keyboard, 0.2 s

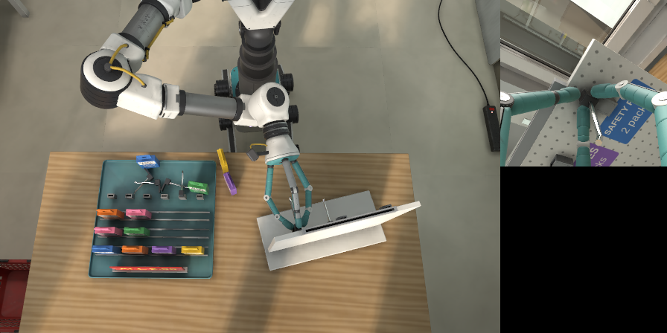R 109 848 128, 22 18 -96, -5 98 17, 15, tips 0 -11 198, 14 8 199, -13 7 199. Base. Camera 1139, 0 95 30, 100 0 0

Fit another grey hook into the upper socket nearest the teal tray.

> z2 thumb 0 -3 0
